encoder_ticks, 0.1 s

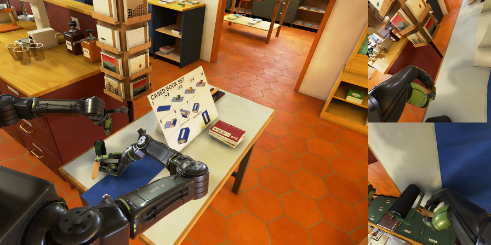R joints 77 34 -100 86 136 -54 94, 426 20 50, -38 92 -1, 1 0 -100, 14, tips 15 30 124, 24 59 125, 5 60 125, -10 43 56, -22 41 51. L joints 84 18 -87 88 47 -95 95, 568 62 93, 1 0 -100, -89 -46 -1, 12, tips 16 -35 123, 23 -63 125, 6 -62 124, -10 -43 56, -22 -42 51. Torso joints 377. Base. Camera -120 -442 778, 77 18 -61, 28 -96 7
2927,2433,907,3026,3601,1437,3119,14,15,30,124,24,59,125,5,60,125,-10,43,56,-22,41,51,3006,2249,1058,3051,2585,964,3134,12,16,-35,123,23,-63,125,6,-62,124,-10,-43,56,-22,-42,51,377,0,0,2048

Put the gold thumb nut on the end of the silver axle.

2921,2433,908,3023,3602,1437,3112,0,16,60,112,21,43,119,5,46,117,-10,43,56,-21,41,51,3012,2197,1068,2999,2603,860,3256,0,18,-55,116,22,-51,121,6,-52,120,-10,-43,56,-22,-42,51,378,0,0,2048
